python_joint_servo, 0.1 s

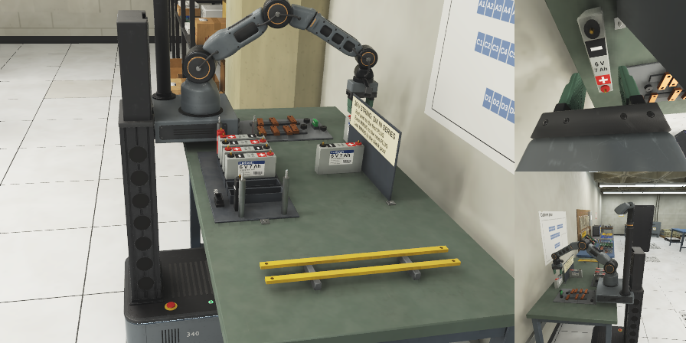R joints 12 47 72 0 60 78, 610 -122 144, -1 -1 -100, -100 1 1, 54. Torso joints 579. Base. Camera -141 -1825 739, 20 88 -42, 98 -21 4
arm.servo_j([0.215, 0.828, 1.265, -0.008, 1.055, 1.370])
arm.gripper.move(0.054)
torso.move(0.579)
base.move(0.000, 0.000, 0.000)

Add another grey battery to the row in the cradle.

arm.servo_j([0.211, 0.842, 1.269, -0.009, 1.036, 1.374])
